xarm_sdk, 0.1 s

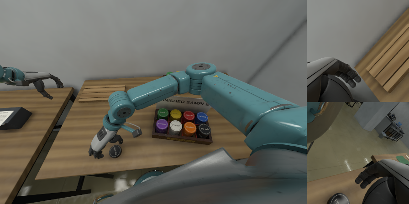R 306 98 71, 0 0 -100, -26 97 0, 68, tips 15 5 124, 21 89 125, 4 89 125. L 658 316 143, 0 0 -100, -92 38 0, 65, tips 15 -7 125, 22 -87 125, 4 -86 125. Base. Head -20 51. Camera 140 -26 515, 58 -21 -78, -35 -94 0
right.set_servo_cartesian([306.4, 97.7, 70.7, -180.0, -0.1, -165.0])
right.set_gripper_position(606)
right.move_thumb(15.3, 5.4, 124.3)
right.move_index(21.4, 88.8, 125.2)
right.move_middle(4.4, 88.8, 125.1)
left.set_servo_cartesian([657.6, 315.7, 143.3, 180.0, -0.2, -112.4])
left.set_gripper_position(571)
left.move_thumb(15.3, -6.8, 124.6)
left.move_index(21.6, -86.7, 125.5)
left.move_middle(4.2, -86.0, 125.3)
base.move(0.0, 0.0, 0.0)
head.move(-20.2, 51.5)

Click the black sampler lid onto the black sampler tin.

right.set_servo_cartesian([306.5, 97.4, 55.8, -180.0, 0.1, -165.0])
right.set_gripper_position(608)
right.move_thumb(15.3, 5.0, 124.3)
right.move_index(21.4, 89.0, 125.2)
right.move_middle(4.4, 89.3, 125.1)
left.set_servo_cartesian([657.3, 315.5, 143.4, 180.0, -0.2, -112.4])
left.set_gripper_position(573)
left.move_thumb(15.3, -6.9, 124.6)
left.move_middle(4.3, -86.1, 125.3)
base.move(0.0, -0.1, 0.0)
